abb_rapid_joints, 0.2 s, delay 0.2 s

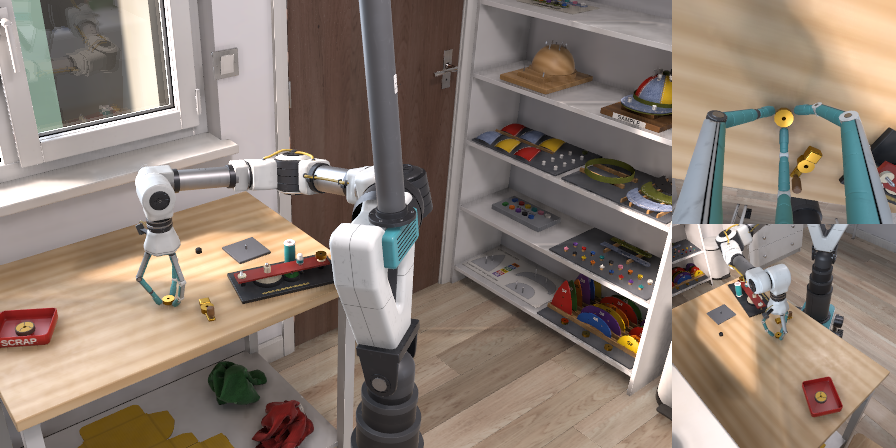R joints 82 28 -74 79 -105 96 4, 615 -67 795, 0 0 -100, -72 -70 0, 34, tips 0 -22 199, 21 12 199, -21 12 199. Torso joints 255. Base. Camera -378 1152 1854, 35 -80 -49, -91 -41 1
MoveAbsJ [82.4,27.8,-74.4,79.1,-104.7,95.6,4.5], vmax, fine, tool0;
g_MoveTo 34.2;
Set_thumb [0.0,-22.3,199.4];
Set_index [21.2,12.1,199.0];
Set_middle [-20.5,11.9,199.3];
Set_torso [254.9];
Set_base [0.0,0.0,0.0];

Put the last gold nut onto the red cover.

MoveAbsJ [82.3,27.9,-74.4,79.2,-104.8,95.5,4.6], vmax, fine, tool0;
g_MoveTo 11.0;
Set_thumb [0.0,-16.1,199.5];
Set_index [16.3,8.8,199.0];
Set_middle [-13.8,8.5,199.3];
Set_base [0.1,-0.2,0.0];
